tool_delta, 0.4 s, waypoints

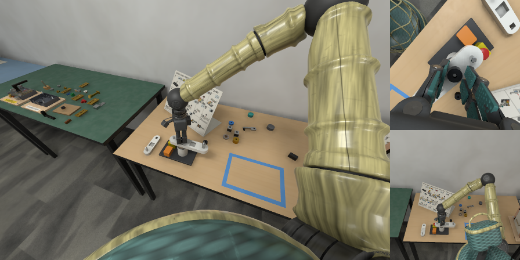R -70 556 500, -1 100 1, -16 -1 99, 34. Base. Head -16 45. Camera 698, 0 71 71, 100 0 0

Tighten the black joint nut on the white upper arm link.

R500500500500500403500 B500500500 E501500
